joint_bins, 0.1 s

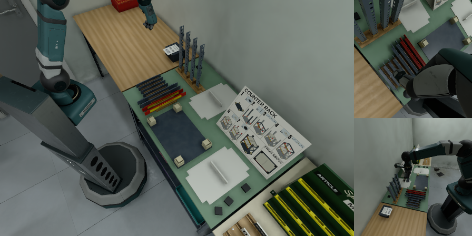R joints 25 20 84 76 87, 546 -188 1283, 22 56 -80, -29 -74 -60, 0, tips 49 55 113, 20 36 112, 5 42 113. Torso joints 777. Base. Camera -290 -738 1908, 50 22 -84, 41 -91 0

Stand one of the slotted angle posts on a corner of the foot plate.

128 128 128 128 128 0 128 128 128 128 128 128 128 128 128 128 133 128 117
